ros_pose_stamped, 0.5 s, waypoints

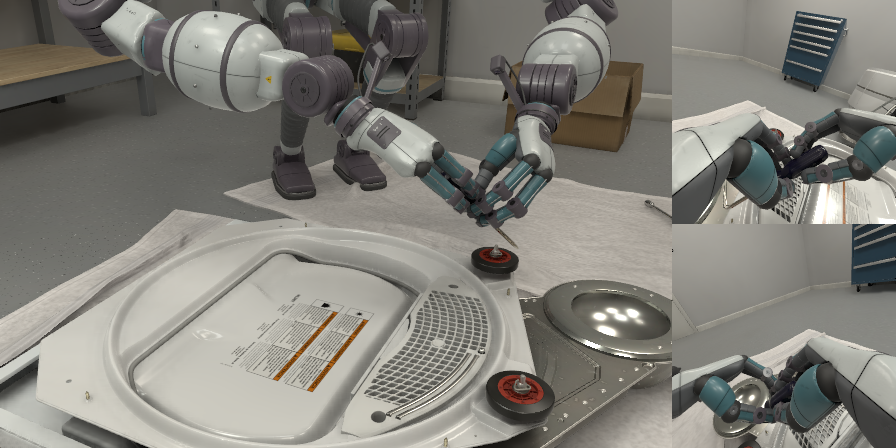R 816 -68 279, 2 71 -70, 100 -3 0, 15, tips 21 38 153, 34 76 154, 8 73 154. L 820 -32 251, -3 -72 -70, -100 4 1, 15, tips 22 -39 153, 34 -75 155, 9 -74 154. Camera 1542 -504 600, -86 30 -41, 33 94 0
right_pose: {position: {x: 0.8161, y: -0.0676, z: 0.2791}, orientation: {x: -0.663, y: -0.641, z: -0.277, w: 0.270}}
right_gripper: {position: 0.0155}
right_thumb: {thumb_x: 0.0215, thumb_y: 0.0384, thumb_z: 0.1532}
right_index: {index_x: 0.0342, index_y: 0.0755, index_z: 0.1540}
right_middle: {middle_x: 0.0081, middle_y: 0.0731, middle_z: 0.1540}
left_pose: {position: {x: 0.8196, y: -0.0324, z: 0.2511}, orientation: {x: 0.641, y: -0.662, z: 0.268, w: 0.283}}
left_gripper: {position: 0.0149}
left_thumb: {thumb_x: 0.0216, thumb_y: -0.0391, thumb_z: 0.1528}
left_index: {index_x: 0.0339, index_y: -0.0745, index_z: 0.1551}
left_middle: {middle_x: 0.0089, middle_y: -0.0744, middle_z: 0.1543}

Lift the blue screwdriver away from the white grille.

right_pose: {position: {x: 0.8163, y: -0.0677, z: 0.2792}, orientation: {x: -0.663, y: -0.641, z: -0.277, w: 0.270}}
right_gripper: {position: 0.0286}
right_thumb: {thumb_x: 0.0214, thumb_y: 0.0307, thumb_z: 0.1531}
right_index: {index_x: 0.0345, index_y: 0.0851, index_z: 0.1542}
right_middle: {middle_x: 0.0086, middle_y: 0.0845, middle_z: 0.1540}
left_pose: {position: {x: 0.8193, y: -0.0325, z: 0.2514}, orientation: {x: 0.640, y: -0.662, z: 0.269, w: 0.282}}
left_gripper: {position: 0.0003}
left_thumb: {thumb_x: 0.0229, thumb_y: -0.0574, thumb_z: 0.1472}
left_index: {index_x: 0.0322, index_y: -0.0639, index_z: 0.1517}
left_middle: {middle_x: 0.0083, middle_y: -0.0673, middle_z: 0.1510}
